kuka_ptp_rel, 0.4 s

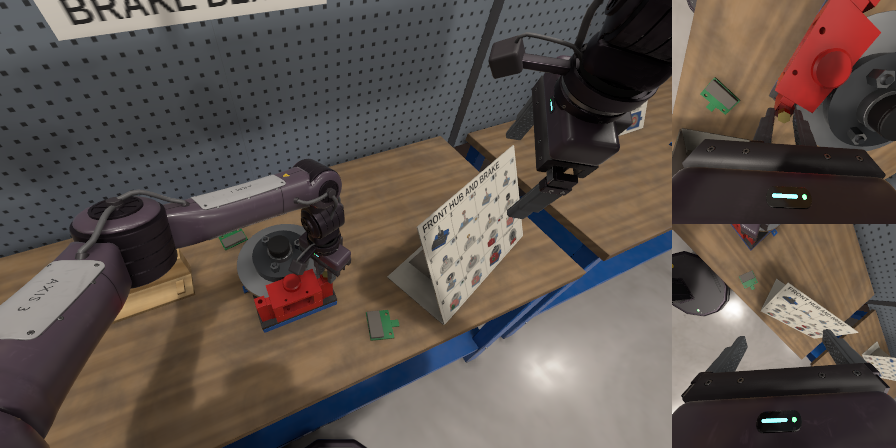R joints 154 52 -122 121 -82 27 -107, 444 -236 521, 29 0 -96, 94 -19 28, 110. L joints 71 9 -92 61 -76 -14 101, 520 23 130, 0 0 -100, 63 77 0, 26. Torso joints 932. Base. Head 0 50. Camera 133 -2 788, 63 0 -77, 0 -100 0

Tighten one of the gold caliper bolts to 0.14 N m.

L: PTP_REL {A1 -0.15, A2 -0.06, A3 0.15, A4 -0.07, A5 -0.05, A6 -0.19, A7 0.92}
L: GRIP(0.0)
